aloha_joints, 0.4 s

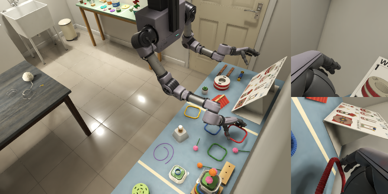R joints 30 -3 69 40 -62 -107, 672 -132 73, 64 2 -77, 5 100 7, 96, tips 14 -18 121, 26 109 123, 5 103 126, -16 101 122, -39 98 105. L joints -15 18 109 -46 -45 129, 486 428 192, 86 -3 -51, -16 -96 -22, 96, tips 15 12 123, 26 -105 124, 5 -106 125, -16 -106 122, -40 -102 103. Torso joints 514. Base. Camera 838 -886 1151, -54 42 -73, 71 70 -13
[-0.261, 0.322, 1.899, -0.804, -0.782, 2.247, 1.00, 0.015, 0.012, 0.123, 0.026, -0.105, 0.124, 0.005, -0.106, 0.125, -0.016, -0.106, 0.122, -0.040, -0.102, 0.103, 0.515, -0.056, 1.201, 0.705, -1.086, -1.860, 1.00, 0.014, -0.018, 0.121, 0.026, 0.109, 0.123, 0.005, 0.103, 0.126, -0.016, 0.101, 0.122, -0.039, 0.098, 0.105, 0.514, 0.000, 0.000, 0.000]

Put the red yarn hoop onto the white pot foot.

[-0.262, 0.322, 1.899, -0.806, -0.782, 2.248, 1.00, 0.015, 0.012, 0.123, 0.026, -0.105, 0.124, 0.005, -0.106, 0.125, -0.016, -0.106, 0.122, -0.040, -0.102, 0.103, 0.254, 0.085, 1.652, 0.771, -1.161, -1.689, 0.98, 0.015, -0.007, 0.125, 0.024, 0.099, 0.126, 0.005, 0.103, 0.126, -0.016, 0.101, 0.122, -0.039, 0.098, 0.105, 0.514, 0.000, 0.000, 0.000]
